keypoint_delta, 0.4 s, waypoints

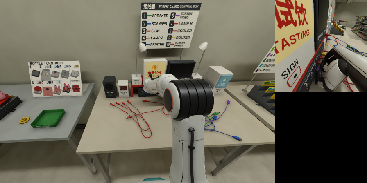R 225 585 729, 4 85 52, 100 -6 3, 5, tips 27 48 154, 26 83 158, 9 64 89, -14 61 79, -31 59 72. Base. Head -3 37. Camera 622, 0 60 80, 100 0 0

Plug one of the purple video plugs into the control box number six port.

R502500488504501498495501498t503518492i504481488m500500500r499500500l501500500
